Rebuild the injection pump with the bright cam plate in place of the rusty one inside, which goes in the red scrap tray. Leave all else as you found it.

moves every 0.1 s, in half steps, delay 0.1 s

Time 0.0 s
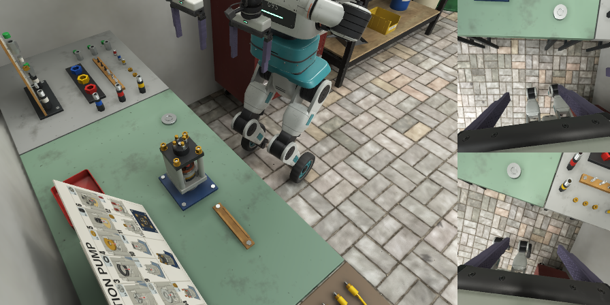C550 R461664534500600500426500567128e440608605 L516661492500600500426500567128e581604454

hold
R500494500 L500494500
R500482500e500482500 L500482500e500482500
R500466500e500464500 L500466500e500464500
R500452500e500454500 L500452500e500454500
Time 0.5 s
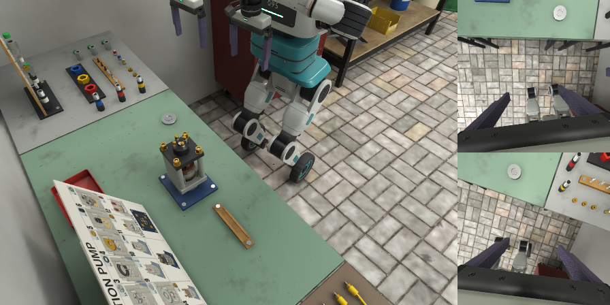C550 R461661534500600500426500567128e440607605 L516658492500600500426500567128e581603455

R500448500e500454500 L500448500e500454502
R500452500e500456500 L500452500e500456502
R500458500e500458500 L500458500e500458500
R500466500e500460500 L500464500e500460498
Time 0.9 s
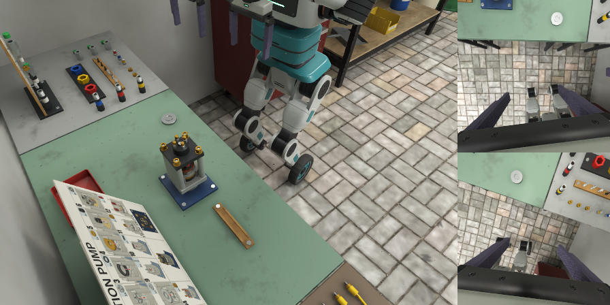C550 R461650534500600500426500567128e440597605 L516647492500600500426500567128e581593455

R500478500e498468502 L500478500e500470498
hold
hold
hold
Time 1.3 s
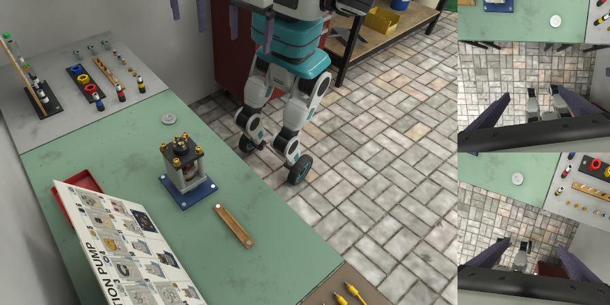C550 R461646534500600500426500567128e440590605 L516643492500600500426500567128e581586454

hold
hold
B500500502
B502500508
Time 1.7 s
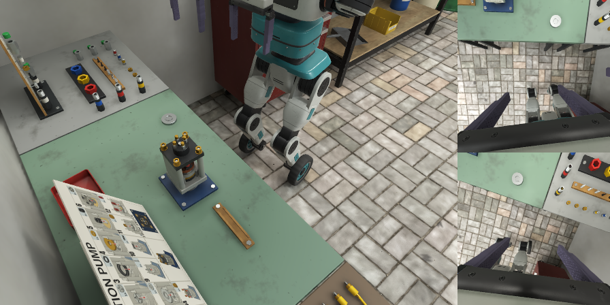C550 R461646534500600500426500567128e440590605 L516643492500600500426500567128e581587454

B505500518
B508500529
B510500539
R500500498 B512501547
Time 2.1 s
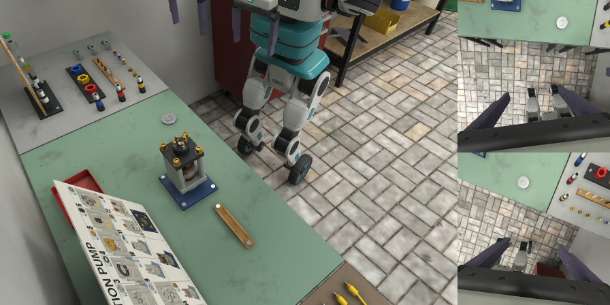C550 R462646525500600500422500562128e437590597 L520643487500600500422500562128e585586454

L502500498 B514501555
R502500498 L502500498 B516501562
B518501568
R500500498 B519501573
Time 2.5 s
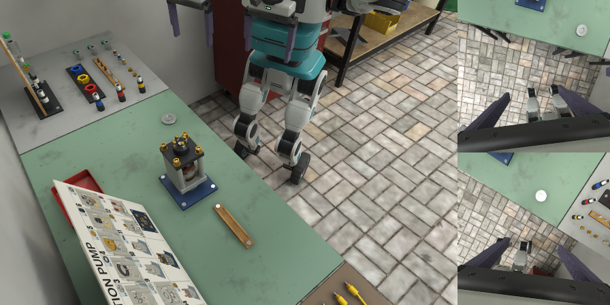C550 R468646503500600500412500548128e431590571 L532643476500600500412500548128e601587454

R500500498 B519501577
B520502579
B521502580
B521501579
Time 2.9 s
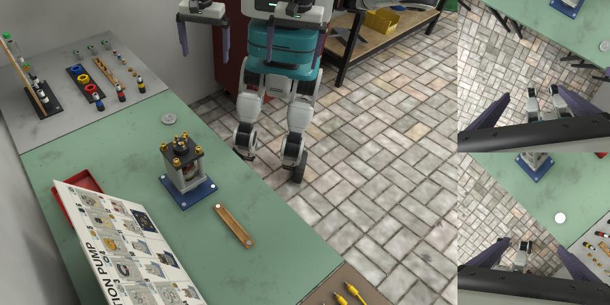C550 R482646475500600500403500526128e430590533 L550643464500600500403500526128e622587459

B520501577
B519502574
B518502570
B516501565
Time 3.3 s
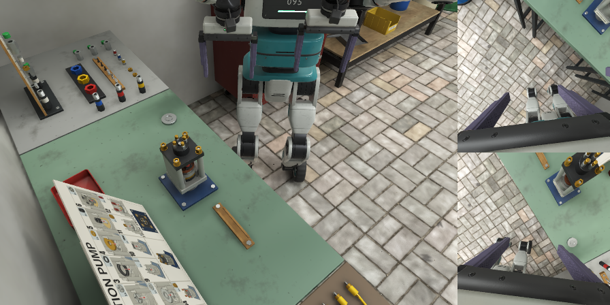C550 R502646451500600500400500503128e437590495 L570643456500600500400500503128e642587468

B514500558
B513500550
B511501542
B508501532
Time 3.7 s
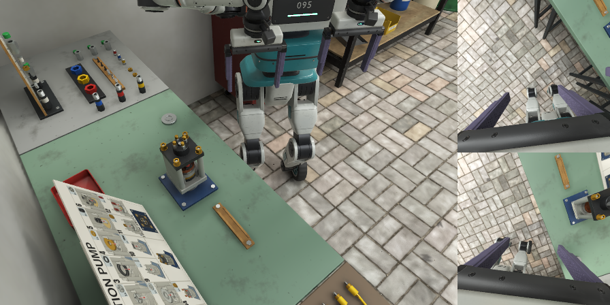C550 R519646438500600500401500486128e449590469 L586643454500600500401500486128e655587478

R498500502 B506500522
B503500512
L496500499 B503500504
B510500500
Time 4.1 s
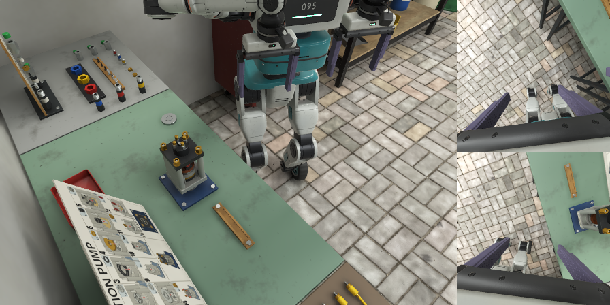C550 R525646434500600500402500480128e455590458 L592643454500600500402500480128e660587483

B522500499
B534500500
B544500500
B553500500
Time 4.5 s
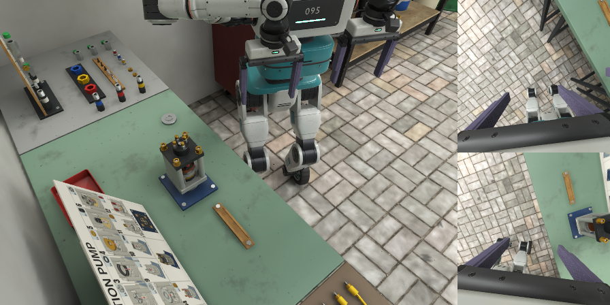C550 R527646423500600500402500480128e457590450 L593643443500600500402500480128e661586475

B559500499
B563500499
B565500499
B563500499
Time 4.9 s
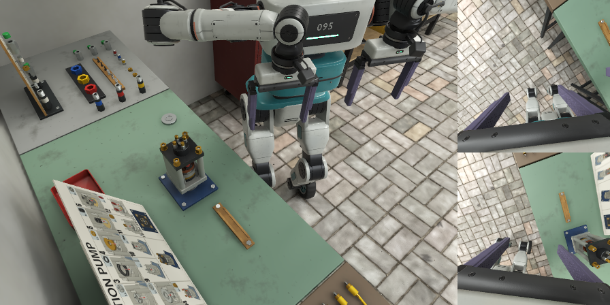C550 R532646398500600500402500481128e461590426 L598643417500600500402500481128e666586450

B559500499
B554500500
B546500500
B536500500
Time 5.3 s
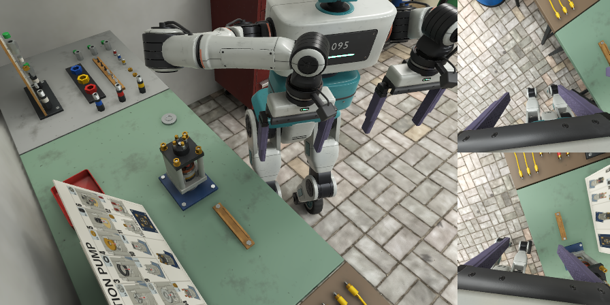C550 R537646373500600500402500481128e466590400 L603643392500600500402500481128e671587424

B525500499
B514500500
B504500498
B501500492
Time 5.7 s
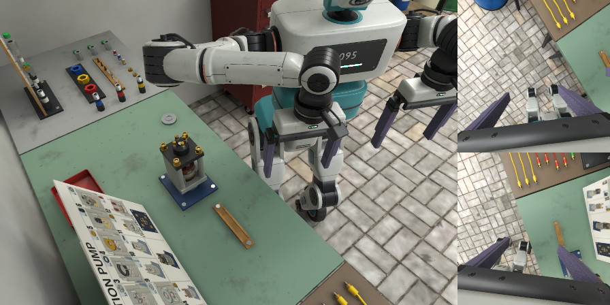C550 R539646363500600500402500481128e469590388 L605643382500600500402500481128e673587412

B503500483
B507499475
R498502498 B511499466
L498500498 B513500458
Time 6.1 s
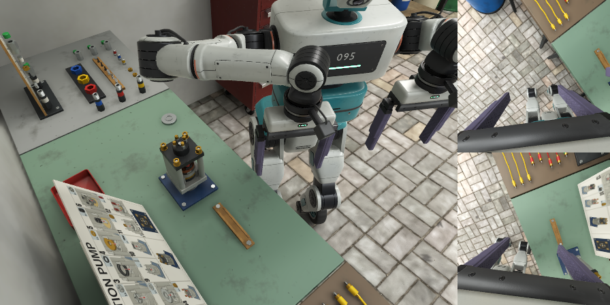C550 R533646364500600500401500487128e465590392 L600643379500600500401500487128e671586406

B514500451
B515499444
R498500500 B517499438
L498500500 B519499433
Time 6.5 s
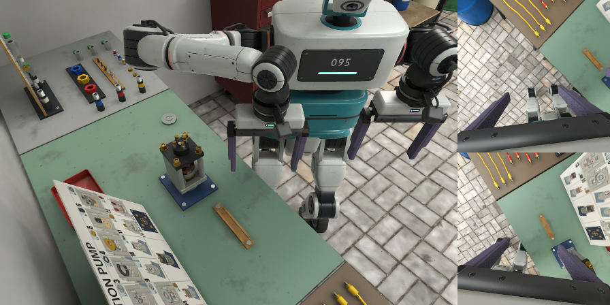C550 R517646365500600500400500502128e455590402 L586643369500600500400500502128e661586386

B520499428
B521498424
R500500502 B522498421
B523498420
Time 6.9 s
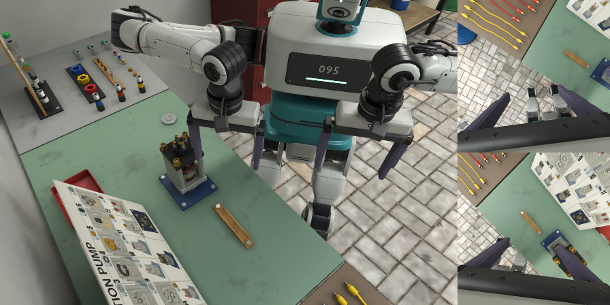C550 R496646370500600500403500525128e444591420 L564643359500600500403500525128e641586359

B523499419
B522499418
B522498419
B522498421
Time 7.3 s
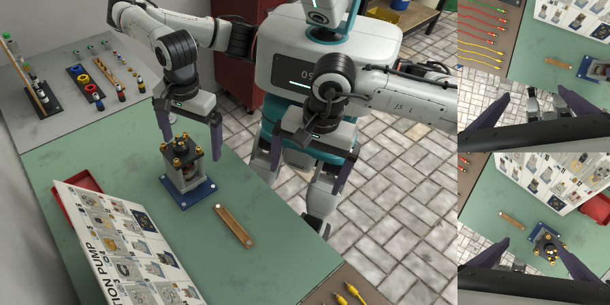C550 R474646381500600500412500548128e437591442 L538643354500600500412500548128e613586335

R498500500 B521498425
L500500500 B519499428
B518499433
B517499438
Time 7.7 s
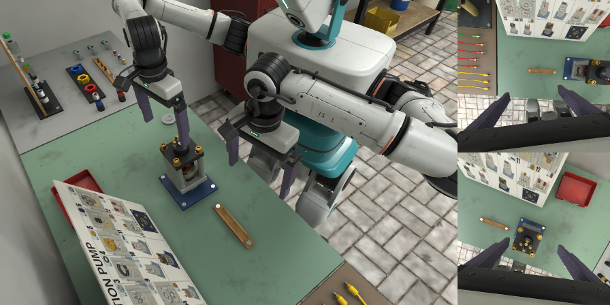C550 R457646396500600500425500566128e435591464 L513643355500600500425500566128e581586320

B516499444
B514499451
B511500459
L502500500 B509500467
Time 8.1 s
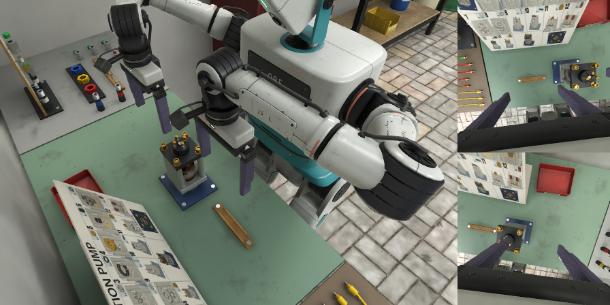C550 R447646409500600500437500578128e436591481 L495643359500600500437500578128e556586313

R502498498 B507500475
B505500483
R500500498 L500500498 B502500492
hold
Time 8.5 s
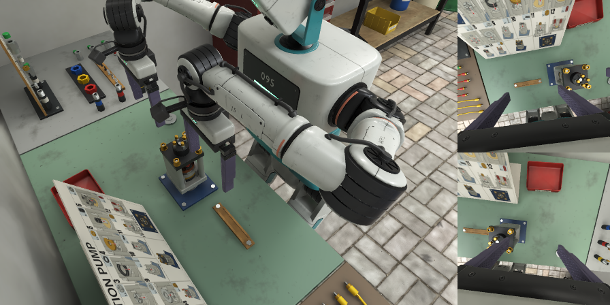C550 R444646414500600500442500582128e438590488 L489643362500600500442500582128e544586311

hold
hold
hold
R487510523 L494486511500540500460
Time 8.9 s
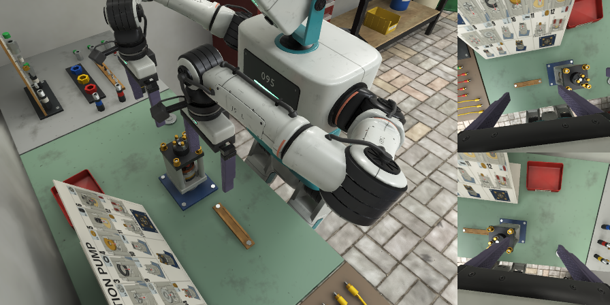C550 R444646414500600500442500582128e438590488 L489643362500600500442500582128e544587311

R471520549500498500500 L489474523500580500460
R456532577 L483478534500598500460
R445540596500496500500 L480490542500604500460e456510525
R440544603 L478498546500606500460e456508529
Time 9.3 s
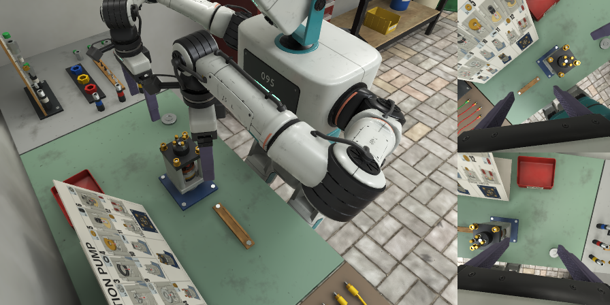C550 R437651427500600500441500581128e439596498 L486639367500600500497500600094e539588314

R440542601500496500500 L478500546500606500460e464496532
R453536583 L480504544500606500460e466496532
R466526560 L480506544500606502468e462510529
R482512530 L478510544500606502500e466506532
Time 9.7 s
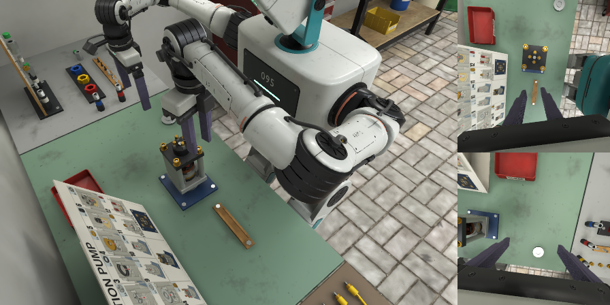C550 R426660446501600499439501580128e446607516 L482639377501600500570500572027e530588320

L478512544500606500500e472498533
R498498500 L480512544500606500500e468508532
L478512544502608502500e464520532
L478514544502608500500e470512532
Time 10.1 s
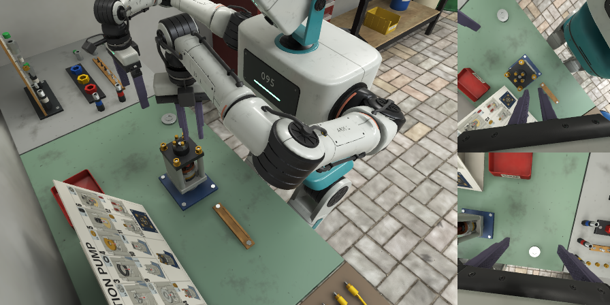C550 R424660449500600500439501580128e448609518 L477642387500600500600500500024e522590327

L480516542500606500500e475502535
L480518542500606502500e473510535
L480520542500606502500e472522533
R500500500 L481522540502606500500e472528531
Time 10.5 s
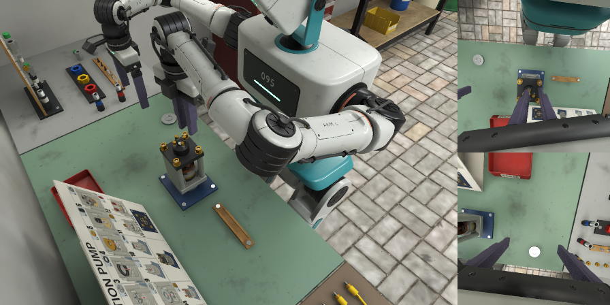C550 R424660449500600500439500580128e448609518 L473645396500600500569499428024e516592335

L481524538502606500500e474528531
L481528536500606502500e476528531
L486534532500604502500e487508524
L491538521500582500500e492508513
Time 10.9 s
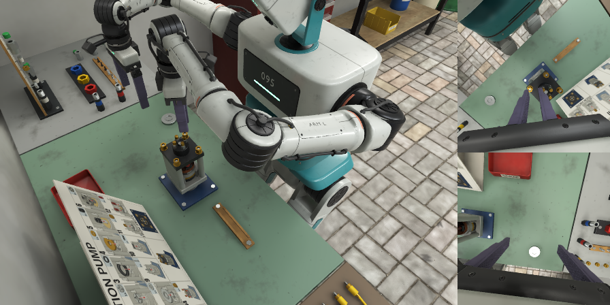C550 R424661449500600500439500580128e448609518 L469651404500600500497500400024e510598342

L495538509502556500500e494516503
L497526504502530500500
hold
hold
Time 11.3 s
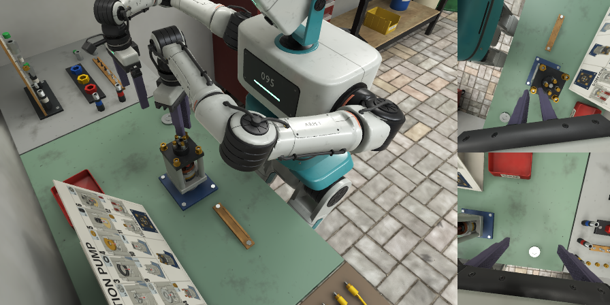C550 R424661449500600500439500580128e448609518 L467658406500600500462500408024e508601344

hold
L502508500
L504516501
L504524499
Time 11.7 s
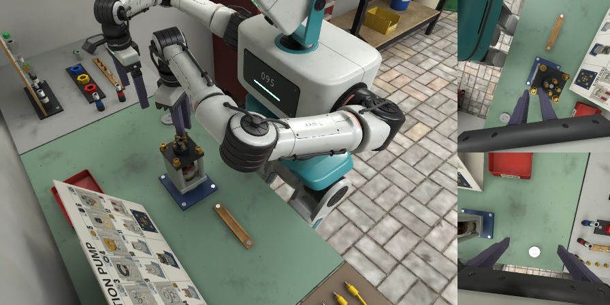C550 R424661449500600500439500580128e448609518 L468659406500600500462500408024e508601344

L500526498
L500518500
hold
hold
